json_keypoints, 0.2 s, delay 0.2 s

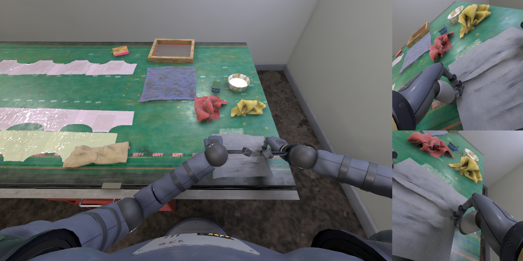R 445 -299 863, 3 9 -100, 100 -1 3, 0, tips 13 40 121, 23 43 123, 6 56 122, -10 43 56, -22 42 51. L 448 -94 863, 1 -9 -100, -100 0 -1, 0, tips 15 -37 122, 23 -44 123, 6 -58 122, -10 -43 56, -22 -42 51. Base. Head 0 55. Camera 120 1 1500, 57 0 -82, 0 -100 0
{"right": {"points": [441.1, -309.3, 982.4, 434.7, -298.7, 862.6, 454.7, -298.8, 863.2], "thumb": [13.2, 40.3, 120.7], "index": [23.5, 42.6, 123.0], "middle": [5.8, 56.5, 122.3], "ring": [-10.1, 42.8, 55.6], "little": [-22.0, 42.0, 50.7]}, "left": {"points": [446.8, -83.1, 982.3, 437.9, -93.9, 862.7, 457.9, -94.0, 862.9], "thumb": [14.7, -36.9, 121.9], "index": [22.7, -43.9, 123.4], "middle": [6.0, -57.7, 121.7], "ring": [-9.7, -42.9, 55.9], "little": [-21.6, -41.6, 51.2]}, "base": [0.0, 0.0, 0.000], "head": [0.001, 0.960]}

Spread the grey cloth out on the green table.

{"right": {"points": [441.1, -310.6, 983.5, 433.7, -299.9, 863.8, 453.7, -300.1, 864.2], "thumb": [17.2, 48.5, 117.7], "index": [19.9, 37.3, 120.7], "middle": [6.0, 53.1, 121.4], "ring": [-10.6, 42.4, 55.9], "little": [-21.4, 41.5, 51.0]}, "left": {"points": [449.0, -83.1, 985.7, 440.4, -93.6, 866.1, 460.4, -93.7, 866.3], "thumb": [16.8, -50.1, 117.8], "index": [19.8, -37.3, 120.0], "middle": [6.0, -57.8, 121.7], "ring": [-10.2, -42.5, 55.9], "little": [-21.3, -41.5, 51.3]}}
